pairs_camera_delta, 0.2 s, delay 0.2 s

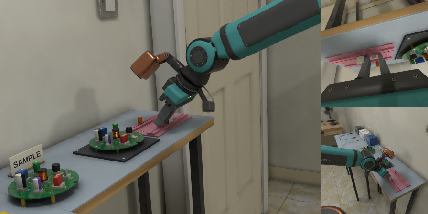R 4 33 1115, -49 70 52, -52 25 -82, 24. Camera 342, -7 -96 -25

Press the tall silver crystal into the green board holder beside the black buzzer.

position x=+0 y=+2 z=+0 grip=-24
